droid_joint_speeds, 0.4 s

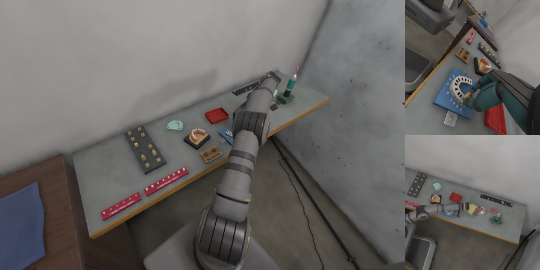R joints 57 59 -11 44 37 105 -134, 345 -380 45, 0 2 -100, 36 93 2, 3, tips 13 29 104, 13 51 105, 6 38 53. Torso joints 457. Base. Head -39 48. Camera 1 108 608, 52 -43 -74, -63 -78 0

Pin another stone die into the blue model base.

[0.00, 0.01, 0.00, 0.00, 0.00, -0.01, 0.00, 1.00, 0.000, 0.000, 0.000, 0.000, 0.000, 0.000, 0.000, 0.000, 0.000, 0.000, 0.000, 0.000, 0.000, 0.00, 0.00]
